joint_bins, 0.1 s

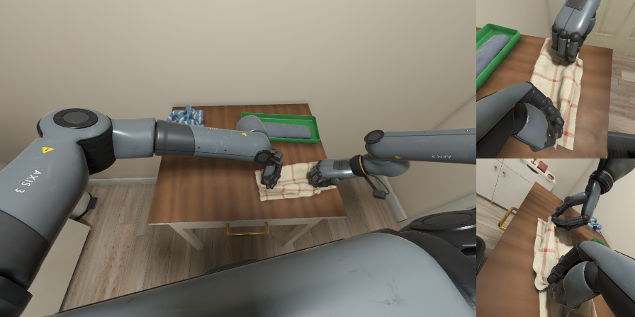R joints 19 105 -62 118 152 -23 -93, 348 -360 824, 4 6 -100, 51 86 7, 0, tips 17 42 122, 24 56 124, 6 56 124, -13 52 121. L joints 79 14 -94 90 89 -51 38, 372 -180 849, -53 19 -83, -42 79 45, 0, tips 17 -44 121, 24 -53 123, 6 -56 123, -13 -52 121. Torso joints 696. Base. Head -13 56. Camera 119 -16 1438, 54 -12 -83, -22 -98 0

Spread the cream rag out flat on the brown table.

128 128 128 128 128 128 128 0 128 128 128 128 128 128 128 128 128 128 128 128 127 128 127 129 126 129 129 1 128 128 128 128 128 128 128 128 128 128 128 128 128 128 128 128 128 128
